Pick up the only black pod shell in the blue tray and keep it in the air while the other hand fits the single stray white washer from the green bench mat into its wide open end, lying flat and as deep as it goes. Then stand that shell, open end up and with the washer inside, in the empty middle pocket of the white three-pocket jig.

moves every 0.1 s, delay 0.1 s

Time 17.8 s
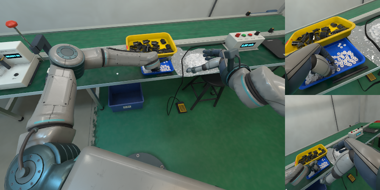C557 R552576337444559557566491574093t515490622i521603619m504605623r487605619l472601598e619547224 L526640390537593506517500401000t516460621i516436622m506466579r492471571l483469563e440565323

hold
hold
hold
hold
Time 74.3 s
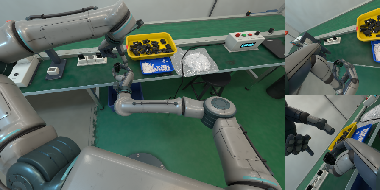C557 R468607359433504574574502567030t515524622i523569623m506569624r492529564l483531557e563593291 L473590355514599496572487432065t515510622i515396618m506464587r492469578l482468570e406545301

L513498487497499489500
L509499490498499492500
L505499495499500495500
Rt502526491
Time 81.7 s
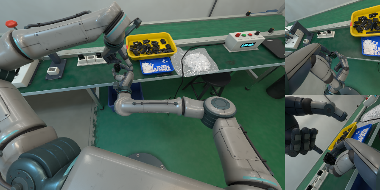C557 R468607359433504574574502567029t515524622i524568623m506569623r492529564l483531557e563593291 L477593351529596494570475433065t515510622i516396618m506464587r492469578l482468570e402552301

L500513500
L500512500
L500512500
L500510500
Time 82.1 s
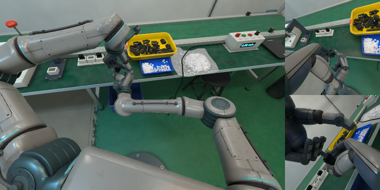C557 R468607359433504574574502567029t515524622i524568623m506569623r492529564l483531557e563593291 L477599351529595494570475433065t515510622i516396618m506464587r492469578l482468570e401554301

L499510500
L499509500
L500507500
L500506500
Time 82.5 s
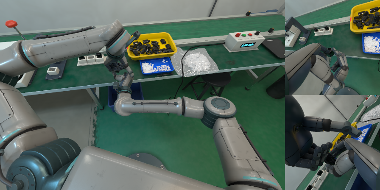C557 R468607359433504574574502567029t515524622i524568623m506569623r492529564l483531557e563593291 L477603351529595494570475433065t515510622i516396618m506464587r492469578l482468570e401556301

L500506500
L500506499
L500506499
L500506500
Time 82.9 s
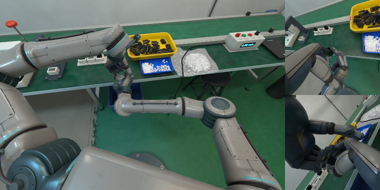C557 R468608359433505574574503567029t512524622i523568623m506569624r492529564l483531557e563593291 L477605351529596495570475433065t515510622i516396618m506464587r492469578l482468570e400556301

Rt507525491m500486495 L500507500
Li500501500
Rt510526491 L499506499
hold
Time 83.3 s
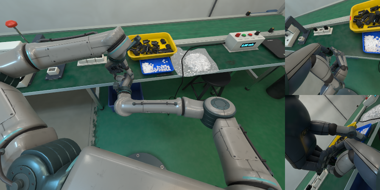C557 R468608359433505574574502567029t510524622i523567623m507570624r492529564l483531557e562593291 L477606351528596496570476433065t515510622i516397618m506464587r492469578l482468570e401556301

Li500502501
Rt511526491 Li500504501
Li500505502
Rt512526491 Li500507502
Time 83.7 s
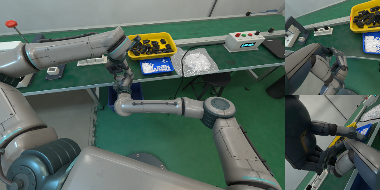C557 R468608359433505574574502567029t510524622i523567623m507569624r492529564l483531557e562593291 L477606351528596496570477433064t515510622i516398618m506464587r492469578l482468570e401556301

Li500507502
Li500507502
Li500507501
Rt506526491m499488496 Li500506501
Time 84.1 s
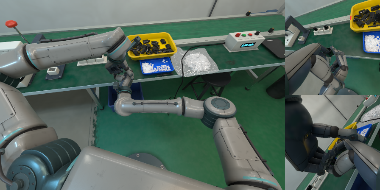C557 R468607359433504574574502567029t515524622i523568623m507568623r492529564l483531557e563593291 L477607351528596495570476433062t515510622i516402620m506464587r492469578l482468570e400557301

L500501499i500506501
L501499499i500506501
L501497499i500507501
L501495499499500499500i500507502
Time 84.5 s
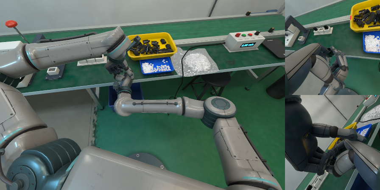C557 R468607359433504574574502567029t517524622i524568623m506568623r492529564l483531557e563592291 L477606351529596495570475433062t515510622i515403620m506464587r492469578l482468570e401556301

Rt503527491m500490497 L500492499i501507502
L500488499
Rt500526491i498485496 L501484499
L502481499
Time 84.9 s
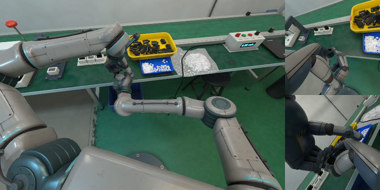C557 R468607358433504574574502567029t519524622i524569623m507567623r492529564l483531557e563592291 L476602351529595494570474434062t515510622i516403620m506464587r492469578l482468570e401555301

L499479500500500501500
Rt499526491 L495479503500500502500
L486481508501501505500i499497499
L476483512501501508500i499489498e497495495
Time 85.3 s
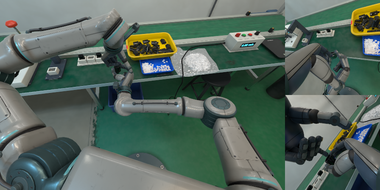C557 R468607359433504574574502567029t517524622i523569623m507568624r492529564l483531557e562593291 L475594352527596495571476433058t515510622i516410622m506464587r492469578l482468570e401551299

L467488516502501511500i499488497
Rm499488495 L461493520503501513500i500492498
L460498520503501513500
L464501519502501512500
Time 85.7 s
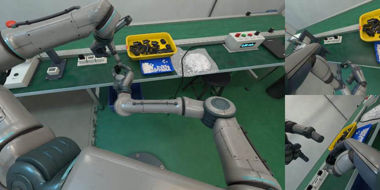C557 R468607359433504574574502567029t516524622i523568623m507568623r492529564l483531557e563593291 L459589359511599498572490432065t515510622i515397619m506464587r492469578l482468570e398550296

L473503514502500510500
L483502509502500507500
L492501504
hold
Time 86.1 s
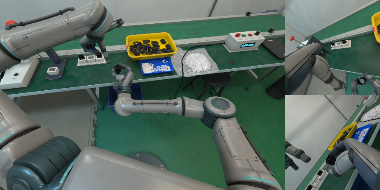C557 R468608359433504574574502567029t516524622i523568623m507568623r492529564l483531557e563593291 L448590364498600500572501431065t515510622i516397619m506464587r492469578l482468570e397550295

hold
hold
L504501499t500488500i500511503
L508502497
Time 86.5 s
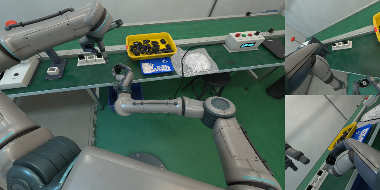C557 R468608359433504574574502567029t516524622i523568623m507568623r492529564l483531557e563593291 L449590364498600500572501431061t515507622i516399619m506464587r492469578l482468570e397550295

L514503495499500500500t500489500i500510503
L519504494499501501500t500489500i500509502
L523505494t500489500i499509501
L525506493t500490500i499511501
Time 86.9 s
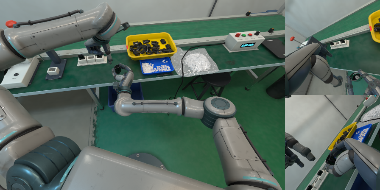C557 R468608359433504574574502567029t516524622i523568623m507568623r492529564l483531557e563593291 L457592362497600499572502430039t515492622i515413623m506464587r492469578l482468570e402547298

L523506493499500500500t500493500i500512501e514497512
L520505493499501501500t500495500i500507500e513498511
L515503495t500496500i500503500
L510502497t500495500i500504500
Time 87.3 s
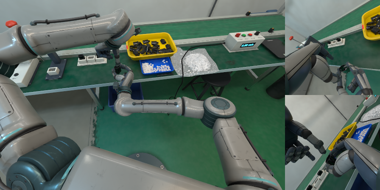C557 R468608359433504574574503567029t516524622i523568623m507568623r492529564l483531557e563593291 L465594359496600499571502430026t515484622i515423623m506464587r492469578l482468570e407546303

L505501499i500504500
Rt501525491i499486497m499488496 Lt500499499i500510499m500500499r500500499
Li500501500m500499500r499500500
Li500499500
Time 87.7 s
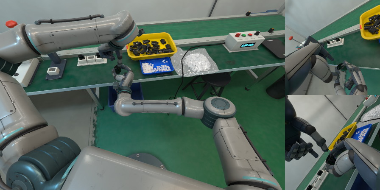C557 R468608359433504574574502567029t515524622i524569623m506569623r492529564l483531557e563593291 L467595359496600498571502430019t515481622i515431623m506464586r492469578l482468570e408545303

Lt500497500
L500503500
L501506501500501501500
L502510501501501501500m500501500
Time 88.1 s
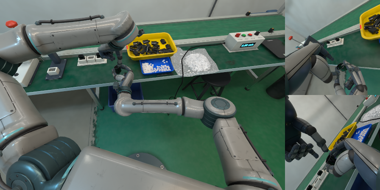C557 R468608359433504574574502567029t514524622i524568623m506569623r492529564l483531557e563593291 L467596359496600498571502429019t515479622i515427623m506463587r491469578l482468570e408546304

L503512501501501501500
L502513501501501501500
L501513501501501501500
L500512500
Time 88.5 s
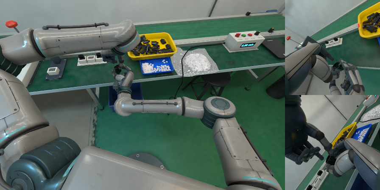C557 R468608359433504574574502567029t514524622i524568623m506569623r492529564l483531557e563593291 L468601360494600500570504428018t515478622i515427623m506464587r491469578l482468570e409547305

L500510500
L500507500
L499504500
L499502500
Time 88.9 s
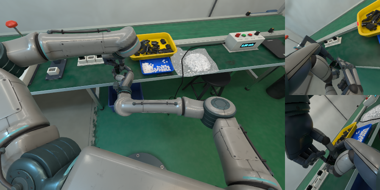C557 R468608359433504574574502567029t514524622i524568623m506569623r492529564l483531557e563593291 L468605360494600500569504428018t515478622i515427623m506464587r491469578l482468570e408549305

hold
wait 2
Lt500496500i500508499
hold
Lt500496500
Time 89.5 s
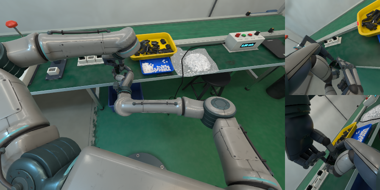C557 R468608359433504574574502567029t514524622i524568623m506569623r492529564l483531557e563593291 L467605360494600500569504428014t515477622i515431623m506464587r491469578l482468570e408549305

Lt500496500i500501500
hold
Lt500496500i500496500
Lt500496500i500496500
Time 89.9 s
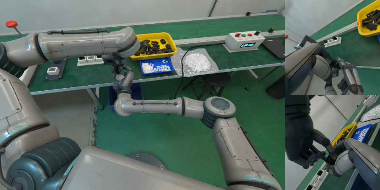C557 R468608359433504574574502567029t514524622i524568623m506569623r492529564l483531557e563593291 L468605360494600500569504428008t515472622i515434623m506464587r491469578l482468570e408549305

Lt500496500
Lt500496500i500496500
Lt499500500
Lt500495498i500503500m500500499r501500498l501500500
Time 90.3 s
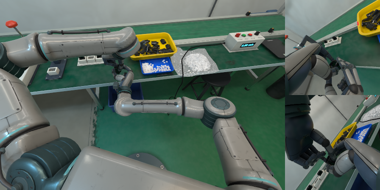C557 R468608359433504574574502567029t514524622i524568623m506569623r492529564l483531557e563593291 L468605360494600500569504428008t515469622i515429622m506464587r491469578l482468570e408549305

Lt501487495i501513498m500502496r501501496l501500497
Lt502480492i502521496l502501496
Lt502481492m500502496r500501496
Lt502480492i502516496m500502496r500501496l502500496
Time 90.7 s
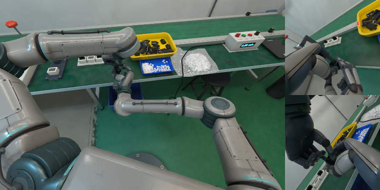C557 R468608359433504574574502567029t514524622i524568623m506569623r492529564l483531557e562593291 L468605360494600500569504428001t515466621i515435622m506466583r492470575l483469566e408549305

Li503517495m500502496r500501496l501501496
Lm500501496r500501496l501501496
Lm500501496r500501496l501501496
Lm500501496r500501496
Lm500501496r500501496l500500498
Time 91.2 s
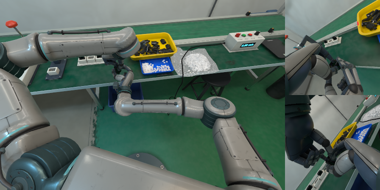C557 R468608359433504574574502567029t514524622i524568623m506569623r492529564l483531557e562593291 L468605360494600500570504428000t515466621i516436622m507468577r492471569l484470560e408549305

Lm500501496r500501496l500499498
hold
Li502516496m500500497r500500496l500499499
Rt503525492i498485497
hold
Lt503480492m500499498r499499498l501500500
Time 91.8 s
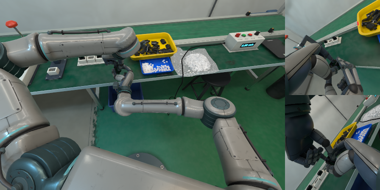C557 R468608359433505574574502567030t515524622i524568623m506569623r492529564l483531557e562593291 L468605360494600500570504428000t515466621i516435622m507468572r492472565l483469557e408549305

hold
Rt501514496i499493498m500494498
Rt500500499i500501500m500501500r500500501
Rt500498500i500502500m500502500r500499500
Rt500496500i500504500m500504500r500500499
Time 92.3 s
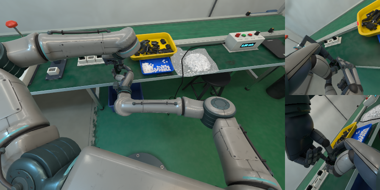C557 R468608359433505574574502567032t515523622i524570623m506570624r493529565l483531557e562593291 L468605360494600500569504428000t515465621i516435622m507468570r492471564l483469557e408549305

Rt500491500i500511500m500510500r500500503l500500502
Rt500487499i500515499m500514499r499501506l500501508 Li503518495r500500498
Rt500491500i500511500m500510500l500500506
Ri500505500m500505499l500500506
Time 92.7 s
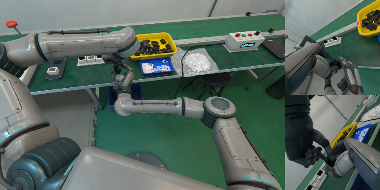C557 R468608359433504574574502567055t515512622i524582623m506582623r492529569l483531561e563593291 L467605360494600500569504428000t515465621i516434623m507468570r492471564l483469557e408549305

Rr500501503l500501506
Rt500501500i500499500r500501503
Rr500501503l500502505
Rr499501503
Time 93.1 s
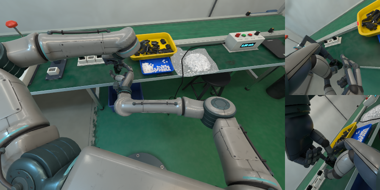C557 R468608359433504574574502567059t514511622i524584623m506584623r492530574l482531567e563593291 L468605360494600500569504428000t515465621i516434623m507467570r492471564l483469557e408549305

R500500499r499501503
R501500498l500501502
R505500495r500500501
R510499490
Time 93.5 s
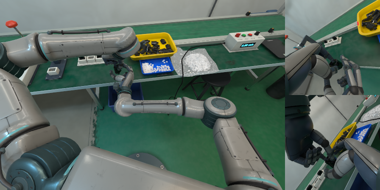C557 R469608358433504574574502567058t514511622i524584623m506584623r491532578l481533570e564592291 L467605360494600500569504428000t515465621i516434623m507467570r492471564l483469557e408549305

R515499485l501500501 L501498500
R519499480 L501495500
R520499478 L497492503500501500500
R517499481e518499495 L492491507500503500500
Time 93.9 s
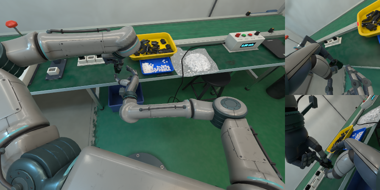C557 R476607349433505574574503567058t514511622i524584623m506584623r491532578l482532571e572590290 L467603360494600500569504428000t515465621i516434623m507467570r492471564l483469557e408548305

R513500485e513502495 L483492515500505500500
R508501491 L474496524500508499500
R503500496 L467499532500510499500
R500500499 L463502535500511499500
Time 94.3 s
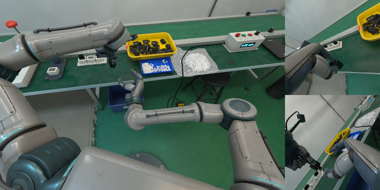C557 R480607345433504574574502567058t514511622i524584623m506584623r491532578l482532571e576590288 L457601370495600500561503420000t515465621i516434623m507467570r492471564l483469556e401552301

R500500500 L461504537500512498500
L461504537500512498500
L461503537500512499500
L459503538500512499500e493512495
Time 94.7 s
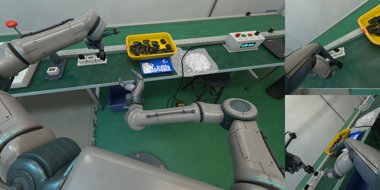C557 R480607345433504574574502567058t514511622i524584623m506584623r491532578l482532571e576590288 L440602386497600500545501411000t515465621i516434623m507467570r492471564l483469557e396558296

L459504538501512498500e497511500
L460504539501513498500e501508504
L461504538501512499500t503482493
L463506536501511499500
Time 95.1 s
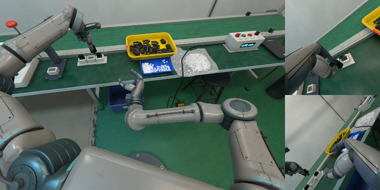C557 R480607345433504574574502567058t514511622i524584623m506584623r491532578l482532571e576590288 L422604402499600499528500404000t516465621i516434623m507467570r492471564l483469556e396561298

L468510531501510499500
L475516524501508499500
L485519515501505499500
L494517507
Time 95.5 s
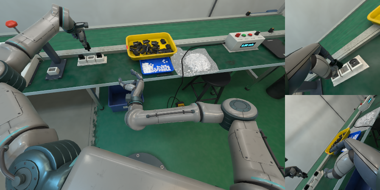C557 R480607345433504574574502567058t514511622i524584623m506584623r491532578l482532571e576590288 L411610413500600499517499401000t516465621i516434623m507467570r492471564l483469556e400563303

L498512503
L500506501
hold
hold
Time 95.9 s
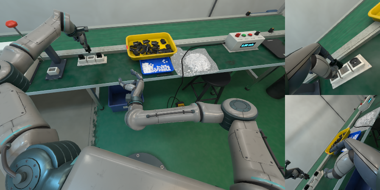C557 R480607345433504574574502567058t514511622i524584623m506584623r491532578l482532571e576590288 L410614413500600500516500401000t516465621i516434623m507467570r492471564l483469556e401564303

hold
L500504499
L499508499
L499514498
L499518498
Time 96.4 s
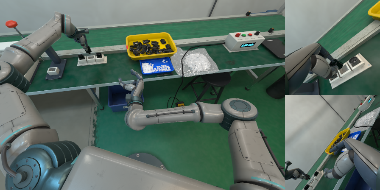C557 R480607345433504574574502567058t514511622i524584623m506584623r491532578l482532571e576590288 L410617413500600500516500401000t516465621i516434623m507467570r492471564l483469556e400565303

L499518498
L499516498
L500511499
L500505500
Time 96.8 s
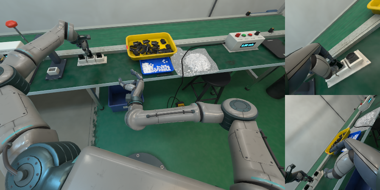C557 R480607345433504574574502567058t514511622i524584623m506584623r491532578l482532571e576590288 L410624412500600500516500401000t516465621i516434623m507467570r492471564l483469556e399567302

L500502500
L500501500
hold
hold
L501501500500500503500
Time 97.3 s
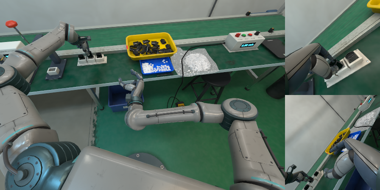C557 R480607345433504574574502567058t514511622i524584623m506584623r491532578l482532571e576590288 L410624412500600500516500401000t516465621i516434623m507467570r492471564l483469556e399567302

L502502501499501505500
L502503501499501506500
L501504501499500505500
L500504500500500501500
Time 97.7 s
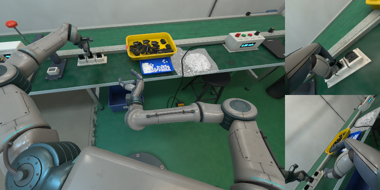C557 R480607345433504574574502567058t514511622i524584623m506584623r491532578l482532571e576590288 L410625413493600499516500401000t516465621i516434623m507467570r492471564l483469556e401567304

L500504500501500497500
L499505500501500496500
L498506500500500496500
L499506500
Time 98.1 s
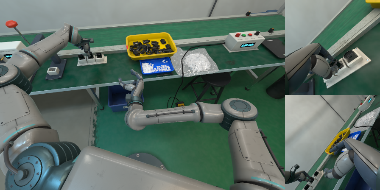C557 R480607345433504574574502567058t514511622i524584623m506584623r491532578l482532571e576590288 L410628413496600499515500401000t516465621i516434623m507467570r492471564l483469556e400568303

L500506500
L500505500
L500504500
hold
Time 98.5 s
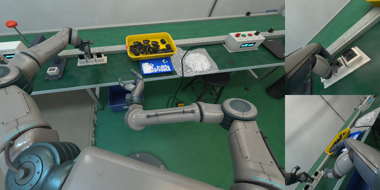C557 R480607345433504574574502567058t514511622i524584623m506584623r491532578l482532571e576590288 L410630413498600499516500401000t516465621i516434623m507467570r492471564l483469556e400568304

hold
L500502500t501491497i501510498r500500499
Lt500501500i500501500r500500501l500500501
Lt500502500i500498500r499500500l499500500
Lt500504500i500496500r500500499l500500499
